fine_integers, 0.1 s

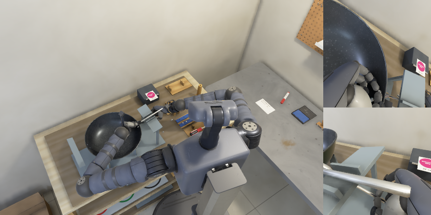R 527 91 102, -23 58 -78, 93 36 -1, 0, tips 18 40 106, 19 55 107, 7 45 63, -11 43 56, -22 42 51. L 486 207 176, 30 -83 -48, -66 -54 52, 0, tips 18 -35 106, 19 -53 107, 6 -45 63, -10 -43 56, -22 -42 51. Base. Camera -417 386 1478, 58 -22 -78, -33 -94 2
52700,9058,10210,-14440,-20877,-4959,0,1783,4015,10553,1903,5490,10733,687,4494,6290,-1053,4314,5625,-2208,4202,5122,48603,20651,17591,20734,-6322,7691,0,1819,-3464,10638,1913,-5289,10664,607,-4450,6289,-1016,-4253,5600,-2187,-4174,5103,0,0,0

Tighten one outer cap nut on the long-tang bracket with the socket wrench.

52664,9018,10201,-14107,-20653,-3771,0,2263,6421,8931,2697,2490,7526,687,4491,6288,-985,4252,5577,-2167,4206,5124,48736,20582,17575,20514,-7583,8429,19,1871,-4105,10317,2032,-4869,10469,606,-4459,6292,-1065,-4207,5649,-2118,-4091,5165,1,0,1
